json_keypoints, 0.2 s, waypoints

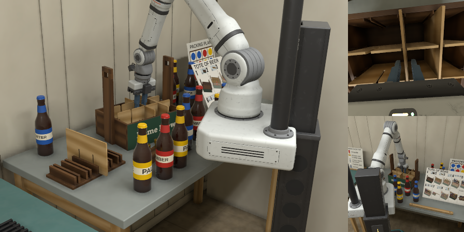R 495 -240 123, 11 -7 -99, -55 -83 0, 24. Base. Camera -62 1393 733, 23 -91 -35, -97 -25 2
{"arm": {"points": [482.1, -231.0, 241.5, 507.2, -221.1, 122.5, 482.6, -258.2, 122.5]}, "base": [0.0, 0.0, 0.000]}

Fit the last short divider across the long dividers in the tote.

{"arm": {"points": [480.9, -227.0, 275.3, 506.0, -217.0, 156.3, 481.7, -254.3, 156.3]}, "base": [-0.2, 0.0, 0.000]}
